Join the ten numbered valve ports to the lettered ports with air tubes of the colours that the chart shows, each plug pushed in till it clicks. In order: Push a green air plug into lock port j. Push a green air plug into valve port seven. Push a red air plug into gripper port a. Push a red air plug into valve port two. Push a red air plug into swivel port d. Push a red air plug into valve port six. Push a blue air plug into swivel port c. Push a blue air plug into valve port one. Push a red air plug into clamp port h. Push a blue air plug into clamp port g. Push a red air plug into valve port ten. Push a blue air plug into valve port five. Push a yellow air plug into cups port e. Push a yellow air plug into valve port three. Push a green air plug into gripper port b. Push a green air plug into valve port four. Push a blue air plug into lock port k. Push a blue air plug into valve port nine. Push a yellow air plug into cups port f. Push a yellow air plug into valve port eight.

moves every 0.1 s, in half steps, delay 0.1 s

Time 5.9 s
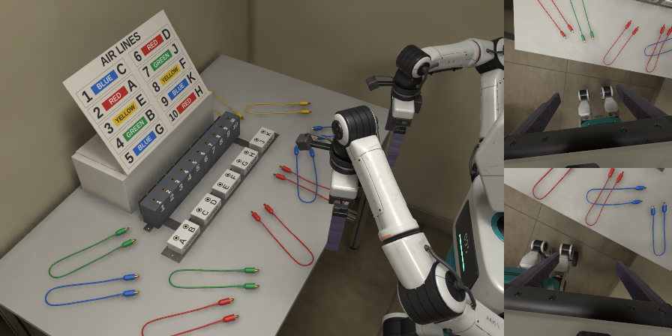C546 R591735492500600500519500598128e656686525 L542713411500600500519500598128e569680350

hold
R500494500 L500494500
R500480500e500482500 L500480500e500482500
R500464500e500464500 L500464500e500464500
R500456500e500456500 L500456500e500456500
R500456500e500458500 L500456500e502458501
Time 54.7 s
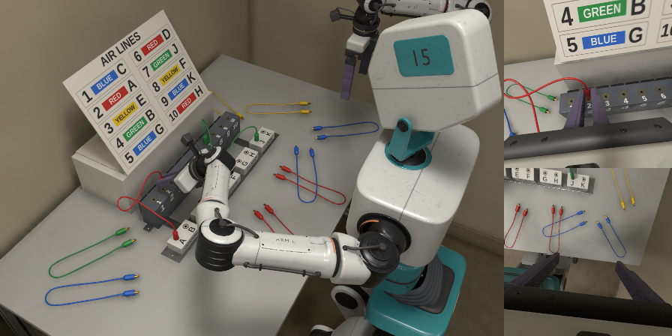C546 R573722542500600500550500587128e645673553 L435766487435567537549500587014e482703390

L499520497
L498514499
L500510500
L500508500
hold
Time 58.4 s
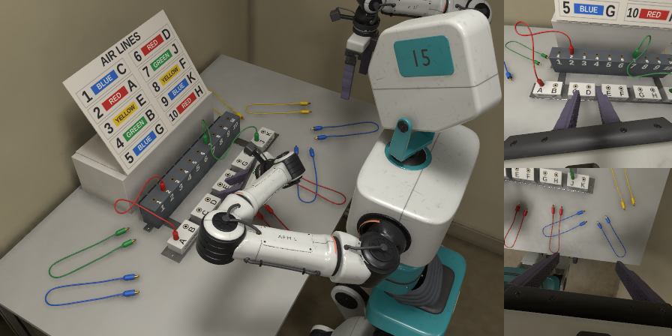C546 R573722542500600500550500587128e645673553 L481764479440571537532479592036e483700391

L533514501543456469500
L530514501543454469500
L529514503541454468500
L529512503540456467500
L529514503541456465500e498540499
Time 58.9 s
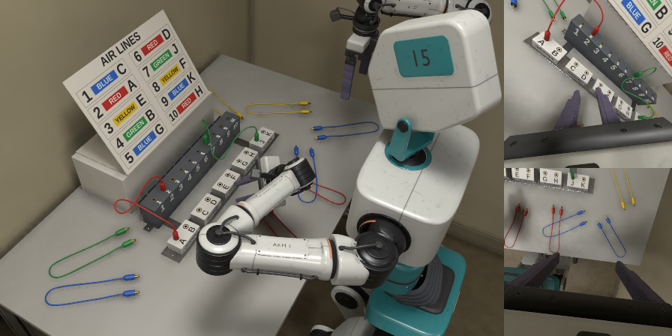C546 R573722542500600500550500587128e645673553 L490768479445572541482441579036e481712392

L527514504541454465500e500538500
L527516504540454467500
L527516504538454465500
L525516505536454464500
L525516505536456464500
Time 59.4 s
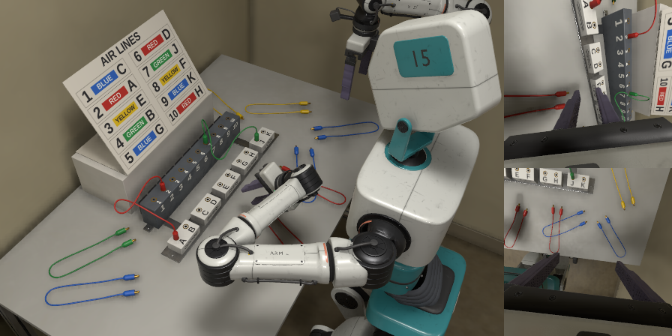C546 R573722542500600500550500587128e645673553 L498772480450574546434434535036e481724393

L527516504536454464500
L528516505536454462500
L530518506534454460500
L530520506533454462500
L530520506533454462500
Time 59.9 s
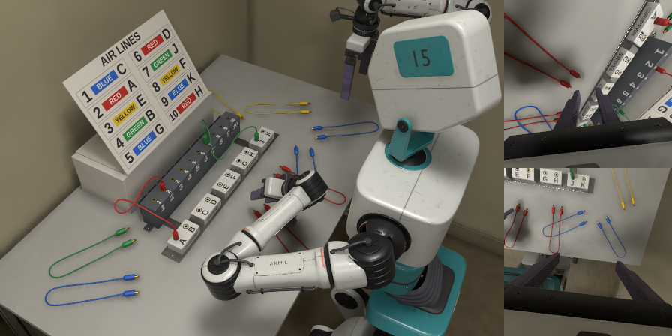C546 R573722542500600500550500587128e645673553 L505776481456575550410460481036e484738393

L530520506530456463500
L530518506524464468500e517538507
L524514504519472476500e505510506
L513510502512484486500e499498502
L504504501
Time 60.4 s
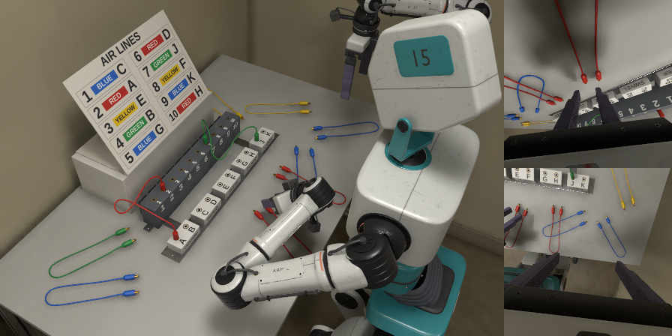C546 R573722542500600500550500587128e645673553 L513781482460575554418497443036e488750395

hold
L500498500
hold
hold
L497518505500500500488
L492536512
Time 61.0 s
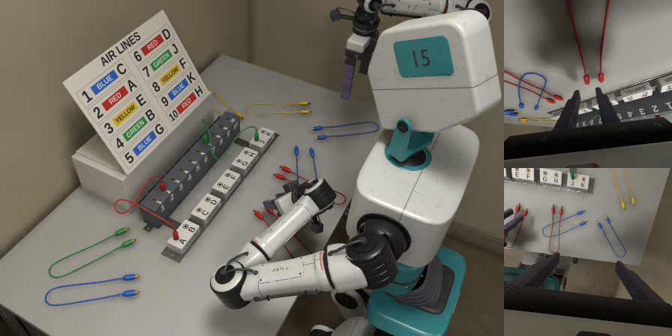C546 R573722542500600500550500587128e645673553 L513781482461574554419500441036e488750395

L492546512
L494546508
L497538505
L499526502
L500514500
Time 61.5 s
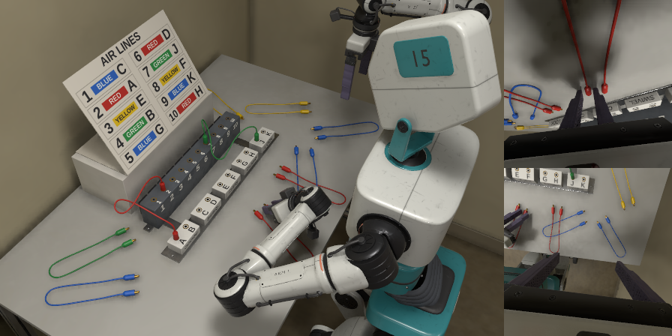C546 R573722542500600500550500587128e645673553 L512792485461574554419500441024e490754392

hold
hold
L501506498498500499477
hold
hold
hold
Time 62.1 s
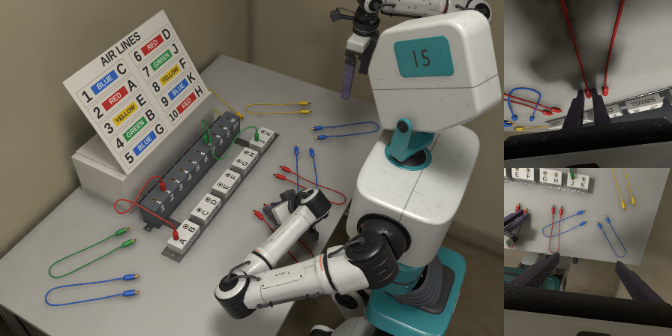C546 R573722542500600500550500587128e645673553 L512793485460574555419500441014e491755391

hold
hold
L497480501495504504500
L494454501490510510500
L487440501480522523500
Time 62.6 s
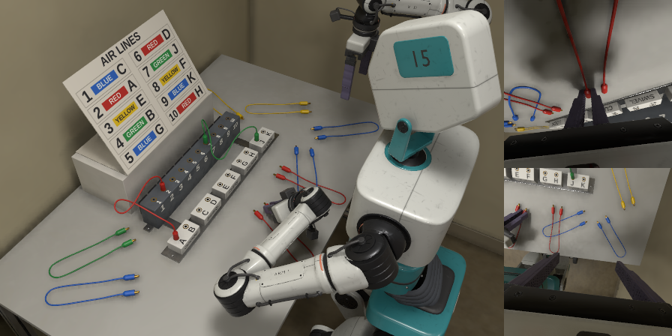C546 R573722542500600500550500587128e645673553 L511790485460574554418497443013e490754392

L480442501470534533500e473426540
L472450502466540540500
L466460504463542540500
L463466501461542539500
L462470503460542538500
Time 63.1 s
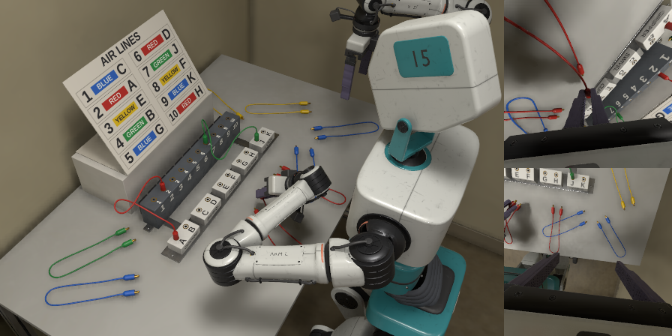C546 R573722542500600500550500587128e645673553 L504777486452574547412456480013e484736401

L462472503458542537500
L460476502456542536500
L460478502456542536500
L460482502456542533500
L459484503454542532500
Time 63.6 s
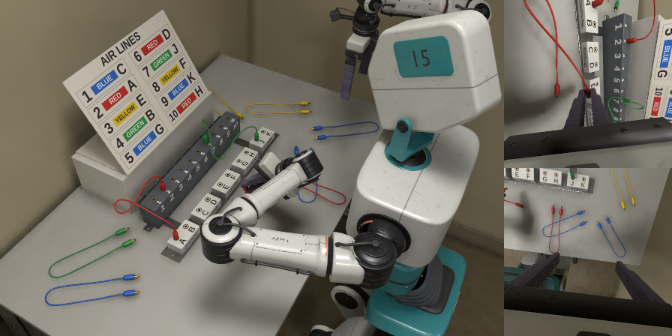C546 R573722542500600500550500587128e645673553 L493770486443573538436432535013e482719404

L458484505453542531500
L457486502453542531500
L457490502452542528500
L454492503450540527500
L452496503449540526500
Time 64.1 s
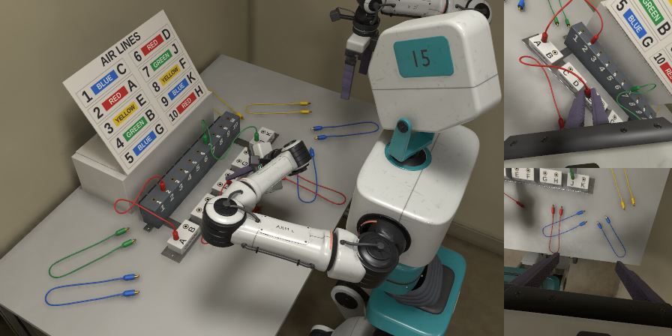C546 R573722542500600500550500587128e645673553 L482766487436571529478446582013e483706406

L449502504449540526500
L449510504447538524500
L454524503449536521500
L462538503454532517500
L479550503473520511500
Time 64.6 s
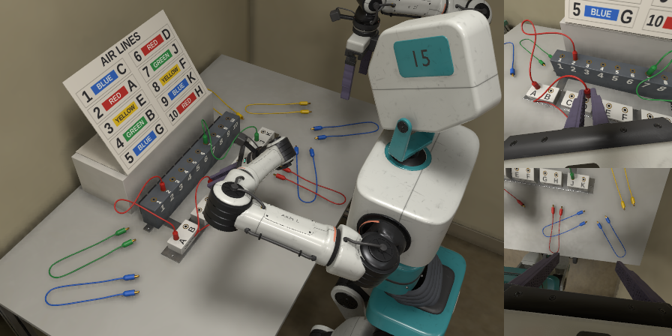C546 R573722542500600500550500587128e645673553 L468770488429568520519491598013e486699410

L493552500491508503500
L498532499
hold
L502500501500500500500
hold
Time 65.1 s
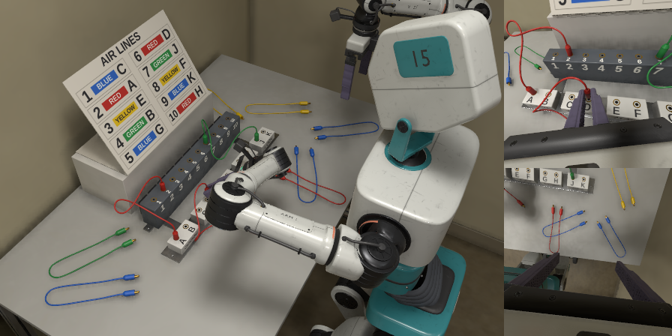C546 R573722542500600500550500587128e645673553 L466778488428567519525500597013e486703413

L500500500
hold
L501508498
L499516497
L499518497
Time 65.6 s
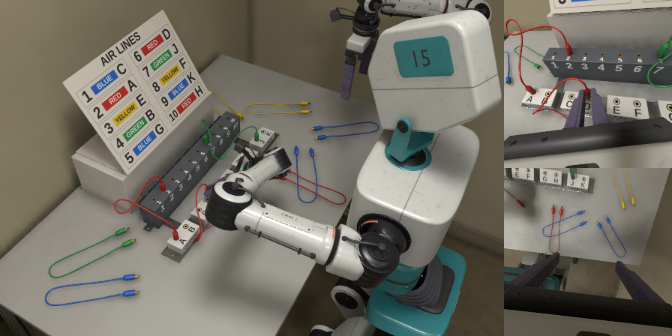C546 R573722542500600500550500587128e645673553 L467780488428567518525500597013e486703414

L500516500
L502510501
hold
hold
hold
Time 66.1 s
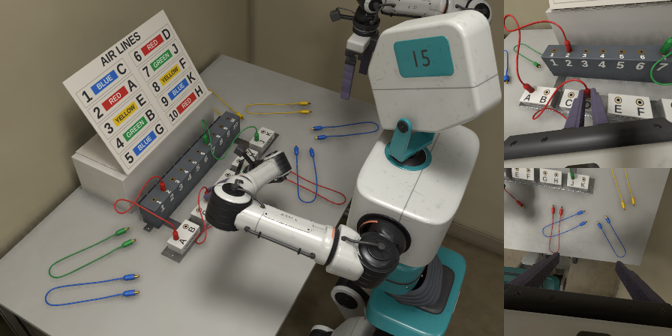C546 R573722542500600500550500587128e645673553 L466782488428567518525500597013e486705414

hold
L502514501
L502524501
L502530501
L502534501
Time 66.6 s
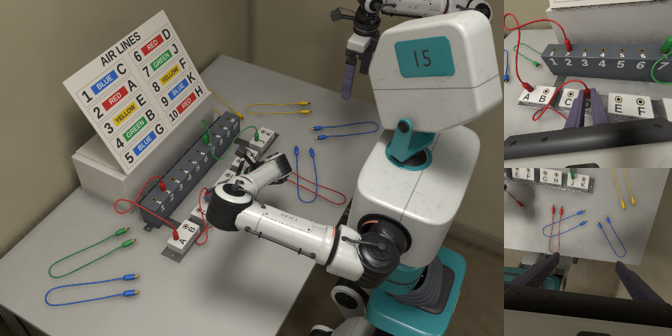C546 R573722542500600500550500587128e645673553 L466783488427566518524500597013e486706415

L502528501
L502526501
L502512501
L502498501
L502494501
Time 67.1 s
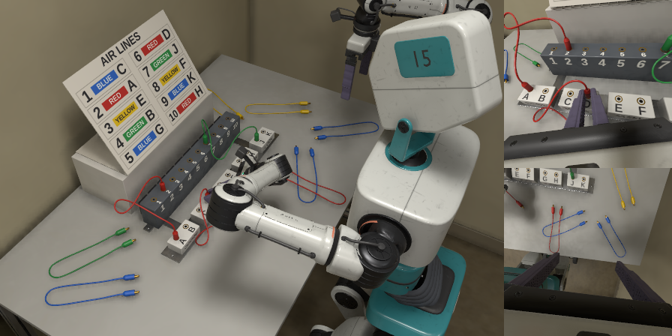C546 R573722542500600500550500587128e645674553 L466783488427566518524500597013e486706415

hold
hold
hold
L500500500500500500500
hold
hold
